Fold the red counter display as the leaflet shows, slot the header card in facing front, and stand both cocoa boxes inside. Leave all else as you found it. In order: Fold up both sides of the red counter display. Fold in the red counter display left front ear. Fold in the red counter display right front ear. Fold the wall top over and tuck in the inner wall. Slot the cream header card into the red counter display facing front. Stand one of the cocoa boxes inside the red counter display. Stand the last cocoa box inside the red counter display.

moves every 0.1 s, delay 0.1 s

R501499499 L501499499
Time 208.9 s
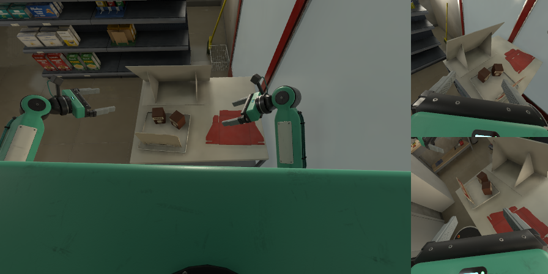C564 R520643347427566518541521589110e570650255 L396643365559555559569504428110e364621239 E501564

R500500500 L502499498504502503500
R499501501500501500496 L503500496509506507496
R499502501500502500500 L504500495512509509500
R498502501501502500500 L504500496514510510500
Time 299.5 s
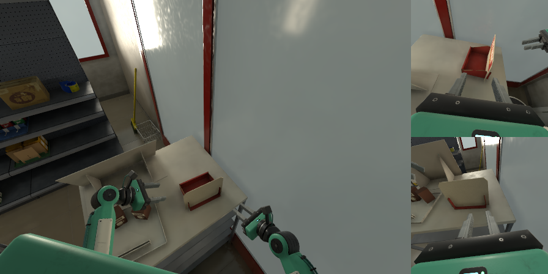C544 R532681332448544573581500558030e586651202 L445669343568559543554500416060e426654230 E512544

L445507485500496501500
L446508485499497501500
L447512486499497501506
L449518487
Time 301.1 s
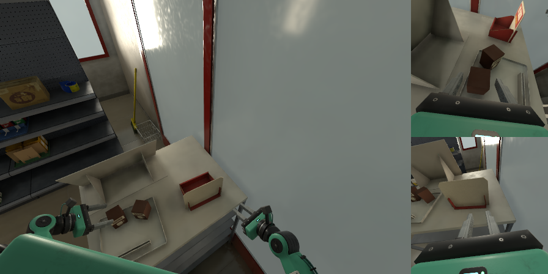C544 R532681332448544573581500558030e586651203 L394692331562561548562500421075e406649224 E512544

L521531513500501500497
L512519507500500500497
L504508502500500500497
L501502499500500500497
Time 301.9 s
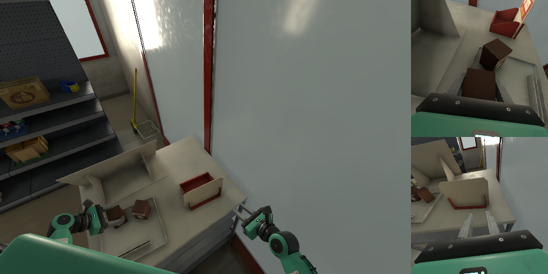C544 R532681332448545573581500558030e586651203 L400701335563561548561500421061e410651229 E512544

L500499499500500500497
L500499499500500500497
L500499499500500500497
L501499499500500500497
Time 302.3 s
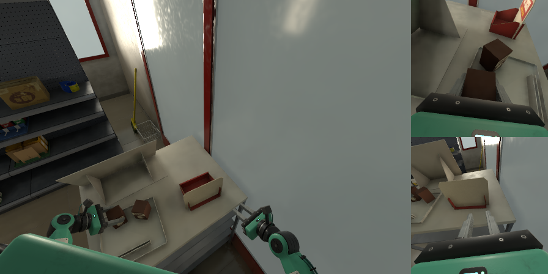C544 R532681332448544573581500558030e586651203 L400701335563562548561500421058e410651229 E512544

hold
L501495499500500500497
L503478500
L508459502
L520454508501501500500
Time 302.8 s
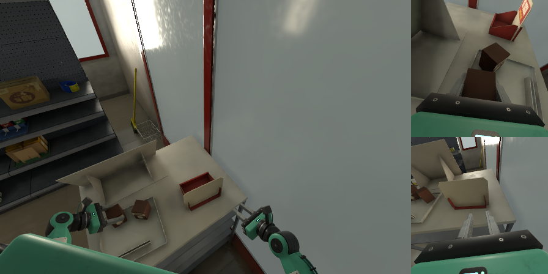C544 R532681332448545573581500558030e586651202 L401693335562562548561500421057e410650227 E512544

L532459513501502500500
L540465517
L544469519500502499500
L547478521500503499500
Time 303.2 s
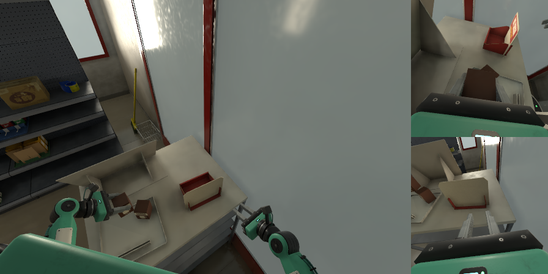C544 R532681332448544573581500558030e586651203 L416678342564561547559500419057e413652229 E512544

L549486521500503500500
L550492521501502500500
L552495522501502500500
L552497522500503500500
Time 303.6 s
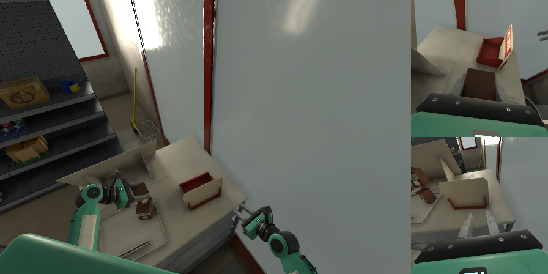C544 R532681332448544573581500558030e586651202 L440675353566561544556500417057e420655237 E512544

L552498522500503500500e525506525
L551498522500503500500
L552497522
L551497522500502500500
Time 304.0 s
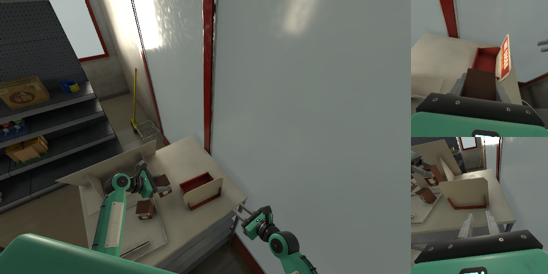C544 R532681332448544573581500558030e586651202 L461674363567562541553500415057e431657247 E512544

L551498522501503500500
L551499522
L551499522500502500500
L551500522500503500500
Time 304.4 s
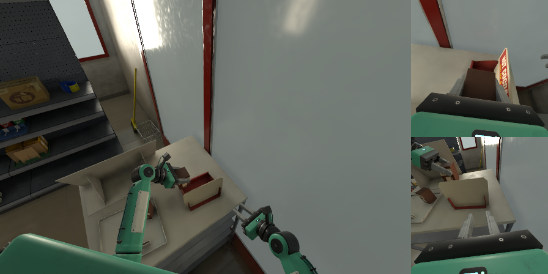C544 R531681331448544573581500558030e586651202 L483675372568562539549500413057e441657258 E512544

L550502522
L545512519500502500500
L538519515500502499500
L521515508
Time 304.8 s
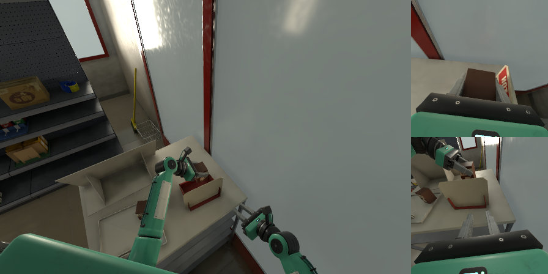C544 R531681331448544573581500558030e586651202 L501680380570561536546500411057e450654267 E512544

L507504502
L498499499
hold
hold
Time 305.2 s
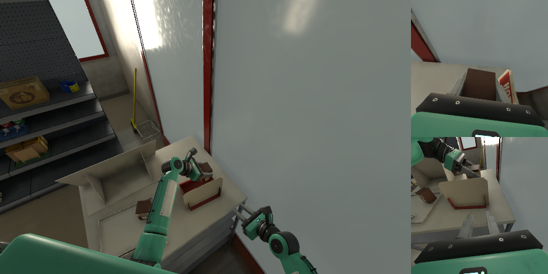C544 R531680331448544573581500558030e586651202 L501681381570561537546500411057e452654268 E512544

hold
hold
hold
hold
L499520500
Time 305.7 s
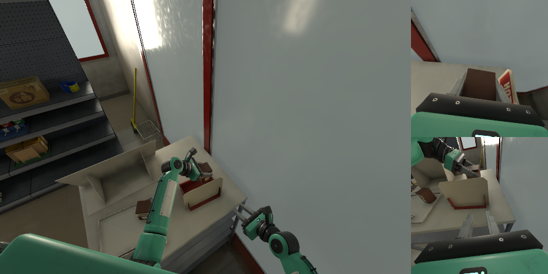C544 R531681331448544573581500558030e586651202 L501681381570561537547500411057e452654268 E512544

L499540501
L499545501
L499536500
L499525499
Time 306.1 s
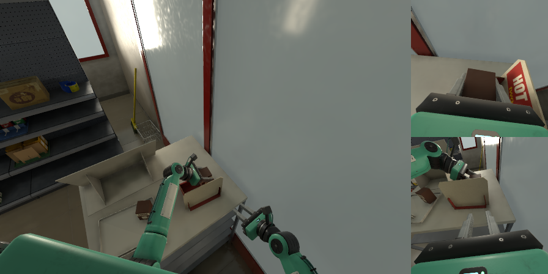C544 R531681331448544573581500558030e586651202 L501697381570561537546500411057e451654269 E512544

L500515498
L500506499
hold
hold
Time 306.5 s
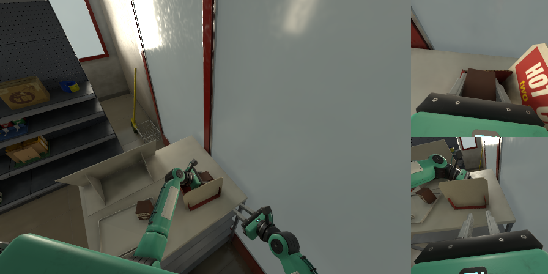C544 R531680331448544573581500558030e586651202 L501702381570561537547500411057e451654269 E512544

hold
hold
hold
L499499499500501500518
hold
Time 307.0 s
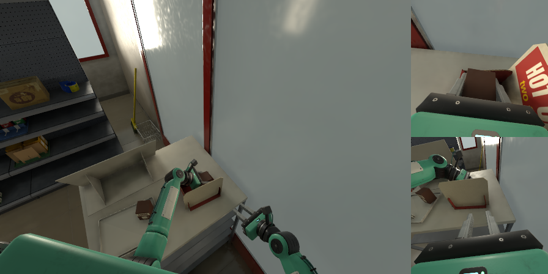C544 R531681331448544573581500558030e586651202 L501702381570561537546500411057e451654270 E512544

hold
hold
L500491499
L500471499
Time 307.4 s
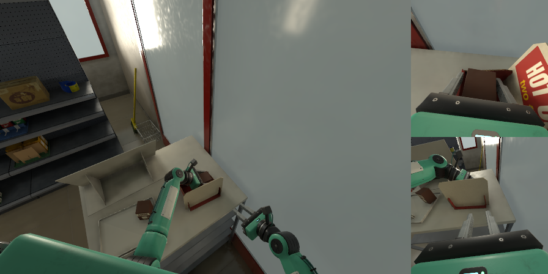C544 R531681331448544573581500558030e586651202 L501701381570561536546500411075e451654270 E512544

L500453499
L500445499
L496448497500498500500
L487455493500496500500
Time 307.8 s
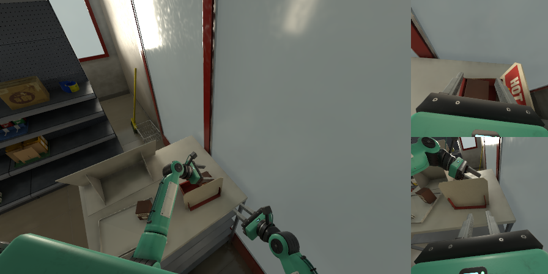C544 R531681331448544573581500558030e586651202 L501680381570561537547500412075e452654268 E512544

L477465487500492500500e495504483
L465475481500488500500
L457483477500485500500
L454489475500483500500
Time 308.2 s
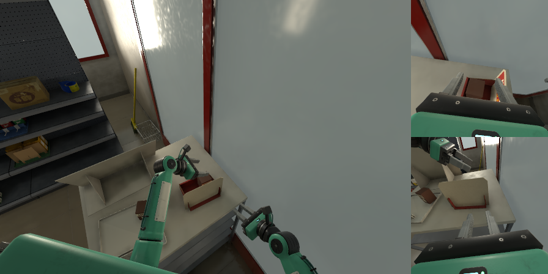C544 R531680331448544573581500558030e586651202 L490670375564562545558500418075e450656257 E512544

L453495475500483500500
L452501475500483500500
L451505474500483500500
L451506473500483500500
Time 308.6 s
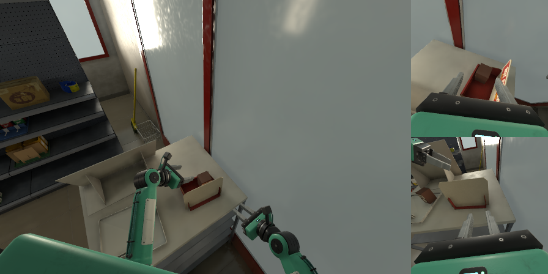C544 R531680332448544573581500558030e586651202 L468669364550562561578500437075e450656240 E512544

L451507473500483500500e495495459
L451508474501482500500e484494460
L452511474501483500500e488493462
L454517475500484500500e491491465
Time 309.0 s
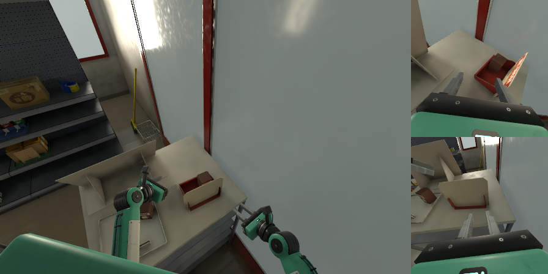C544 R531680332448544573581500558030e586651203 L448672353533561572591500458075e447653223 E512544

L457522476500485500500e487490467
L459526476500485500500e490490470
L458529476500485500500
L459530476500485500500e501491478
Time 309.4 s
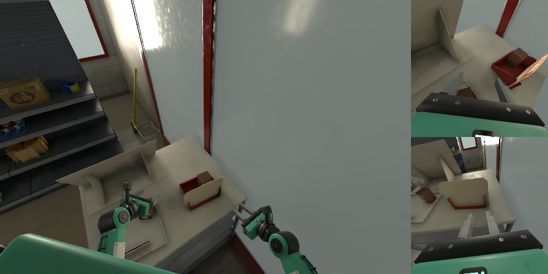C544 R532680332448544573581500558030e586651203 L432681345519561577597500476075e444649211 E512544

L465525480500488500500e497492483
L480514488500493500500e497495491
L493504496
hold
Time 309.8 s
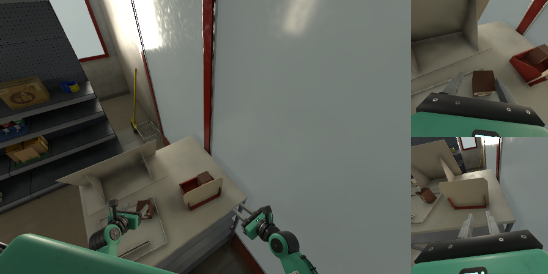C544 R532681332448544573581500558030e586651203 L421690338508561579599500490075e443647206 E512544

hold
hold
hold
L501499499
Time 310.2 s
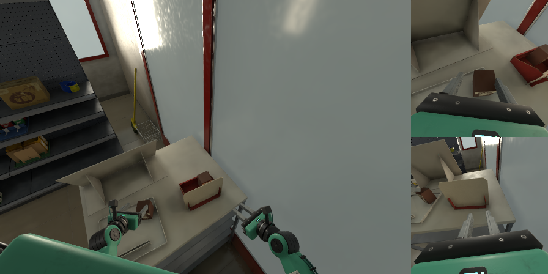C544 R532681332448544573581500558030e586651203 L421690338508561579599500490075e443647206 E512544

hold
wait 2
Le495500499
Le483499496
Le471497493
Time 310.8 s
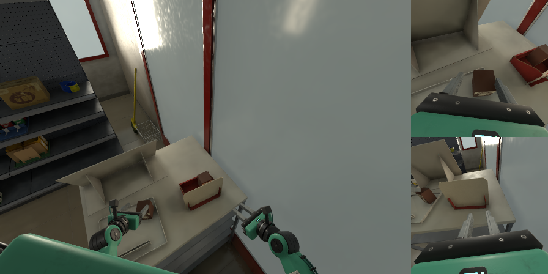C544 R531681332448544573581500558030e586651203 L421689338508561579599500490075e440647206 E512544

Le466496493
L500499499500500500506e468496494
L507500499500496500500
L516503499500490500500e544502502
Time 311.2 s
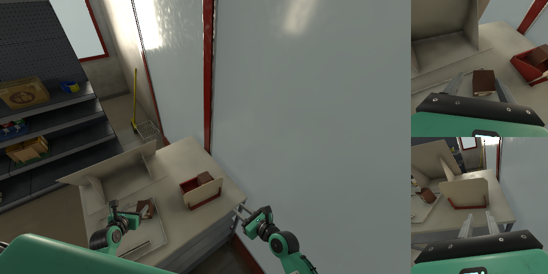C544 R532680332448545573581500558030e587651203 L422689338507561579600500492081e432646204 E512544

L516515508500491500500e549506512
L509527518500496500497
L501529519
L498521512
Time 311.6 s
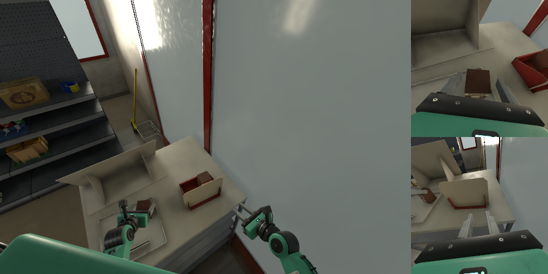C544 R531680332448544573581500558030e585651203 L426698344500561579600500500078e443649211 E512544

L498511504500500500497
hold
L501499498500500500497
hold
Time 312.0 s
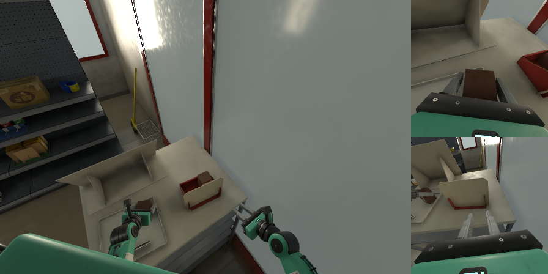C544 R532680332448544573581500558030e586651203 L426701345500561579600500500072e444650212 E512544

L500499500500500500497
hold
L499500499500500500497
hold
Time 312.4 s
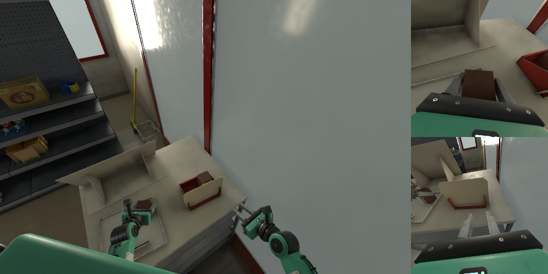C544 R532680332448544573581500558030e586651203 L426701345500561579600500500066e444650212 E512544

L500499498500500500497
hold
L500499499500500500497
hold
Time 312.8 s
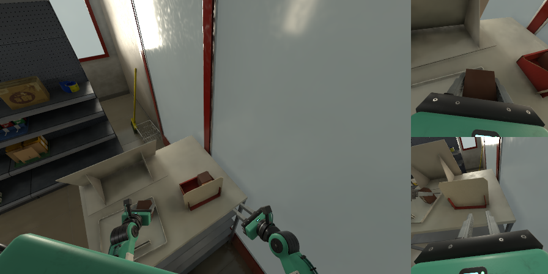C544 R532680332448544573581500558030e586651203 L426701345500562579600500500061e444650212 E512544

L500499500500500500497
hold
L499499499500500500497
hold
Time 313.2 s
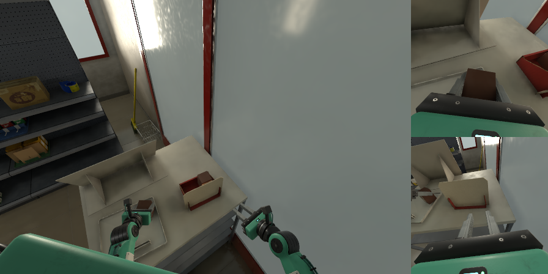C544 R532680332448544573581500558030e586651203 L426701345500562579600500500058e444650212 E512544

L499500499501500500497
L500498499
L502482500500500500500
L504461502500501500500e504499498
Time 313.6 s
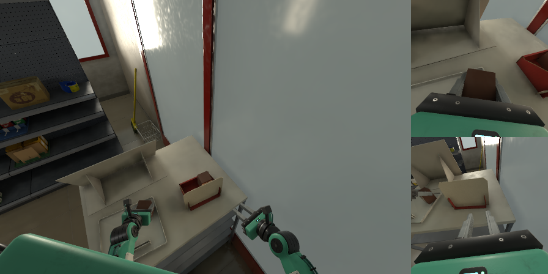C544 R532680332448544573581500558030e586651203 L426699345500561579600500500057e445650212 E512544

L513449506500506500500e496500501
L522451510500513500500e494504509
L530459514500518500500e491507516
L533468516501519500500e481508520
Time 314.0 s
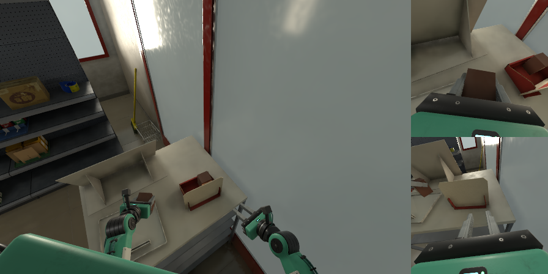C544 R531680332448544573581500558030e586651203 L433682349510562578599500488057e443651215 E512544

L535479517501519500500
L535490516500520500500
L536496516500520500500
L536498516500520499500
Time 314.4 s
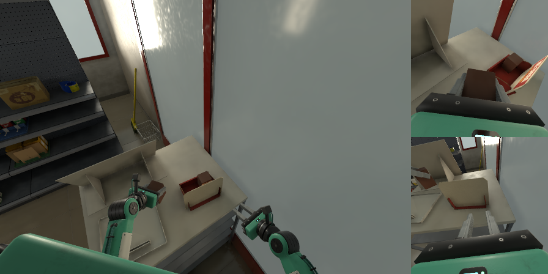C544 R532680332448544573581500558030e586651203 L448675356531562573592500461057e433654225 E512544

L536498516500520499500e472504535
L535498515500520500500
L535498515500520500500
L535499515500520500500
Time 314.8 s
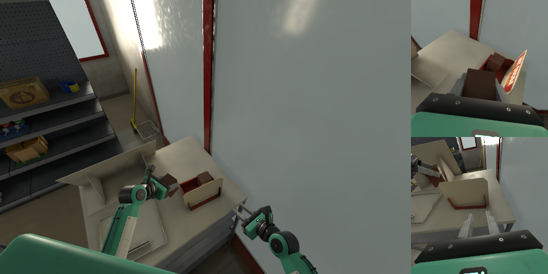C544 R532681332448544573581500558030e586651202 L463674363550562561577500437057e423656240 E512544

L535500515500520500500
L535502514500520500500
L532510513500518499500
L527519510500516499500
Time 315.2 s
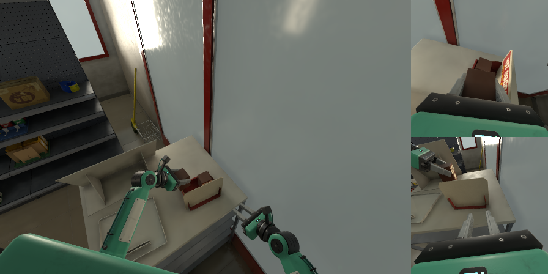C544 R532681332448544573581500558030e586651202 L477675369565562544556500417057e420655257 E512544

L517516506500510500500
L506506502
hold
hold
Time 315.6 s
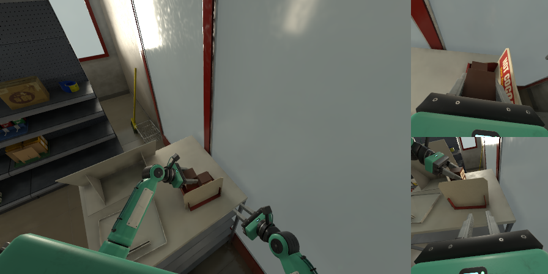C544 R531681331448544573581500558030e586651202 L483681372570562536546500411057e421655262 E512544

hold
hold
L501521499
L501541499
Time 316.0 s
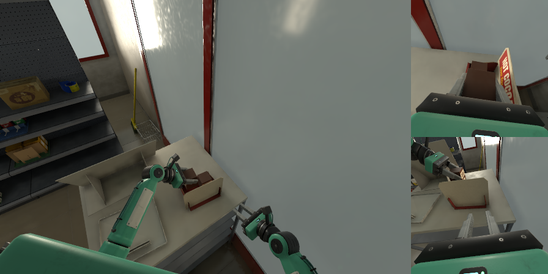C544 R531681331448544573581500558030e586651202 L483681372570561536546500411057e421655262 E512544

L501547498
L500536499
L499525499
L499515499
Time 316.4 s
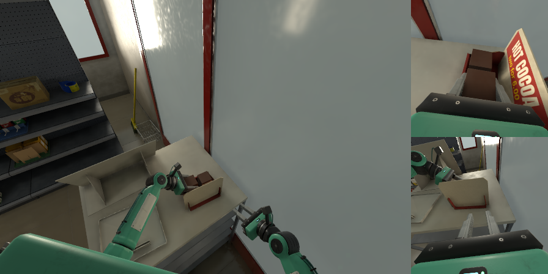C544 R531681331448544573581500558030e586651202 L483699372570561536546500411057e424655261 E512544

L499507499
hold
L500501499500500500500
hold
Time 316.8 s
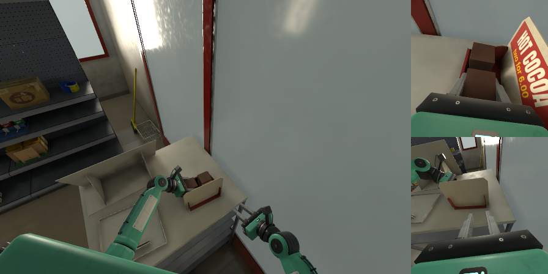C544 R531681332448544573581500558030e586651202 L483702372570561537546500411057e424655262 E512544

L500501499500500500518
hold
hold
hold
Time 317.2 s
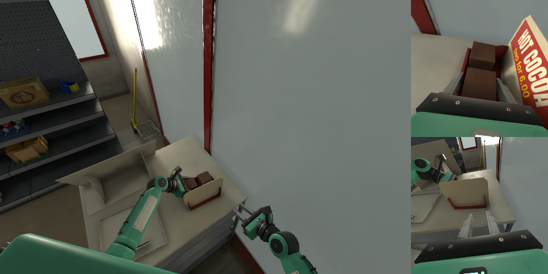C544 R531681332448544573581500558030e586651202 L483702372570561536546500411075e424655262 E512544

L499495499
L499480499
L498463498e490499499
L493457496500499500500
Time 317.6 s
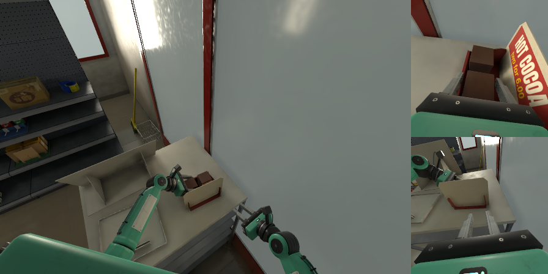C544 R531680331448544573581500558030e586651202 L483692371570561537547500411075e422655261 E512544

L486459493501497499500
L478463489501494498500
L471467486501493498500
L467469484501492498500
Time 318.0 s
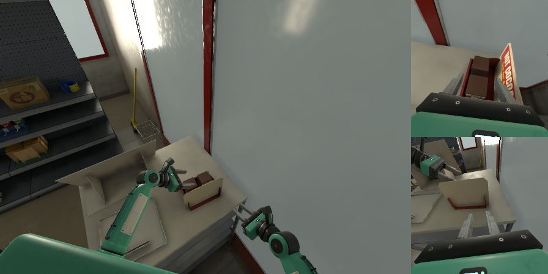C544 R531680331448544573581500558030e586651202 L475679368568560542553500415075e417655254 E512544

L466469484501492498500
L467469484501492498500
L469472486501492498500
L481482490501495499500
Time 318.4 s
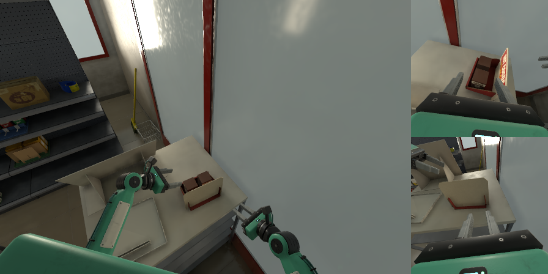C544 R532680332448544573581500558030e586651202 L461667362564558551562500422075e411653244 E512544

L493493496
hold
hold
hold
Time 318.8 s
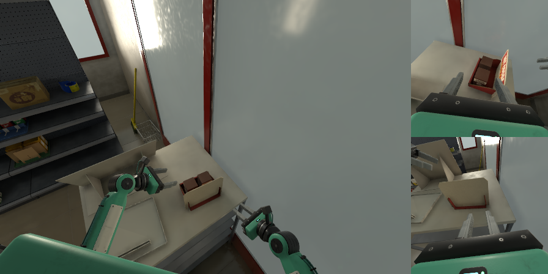C544 R532681332448544573581500558030e586651202 L459665361563557552563500423075e411653242 E512544

hold
L500499497
hold
hold
hold
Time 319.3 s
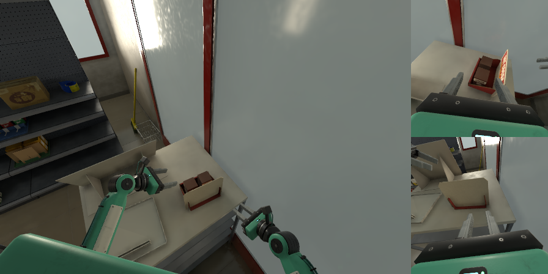C544 R532680332448544573581500558030e586651202 L459665361563557552563500423075e411653242 E512544

hold
hold
hold
hold
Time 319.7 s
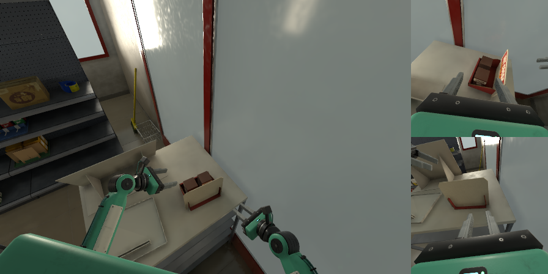C544 R532680332448544573581500558030e586651202 L459665361564557552563500423075e411653242 E512544

hold
hold
hold
hold
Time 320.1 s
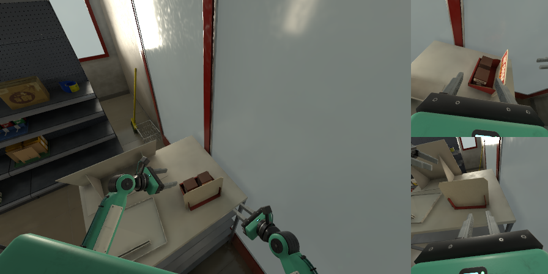C544 R532680332448544573581500558030e586651202 L459665361564557552563500423075e411653242 E512544

done
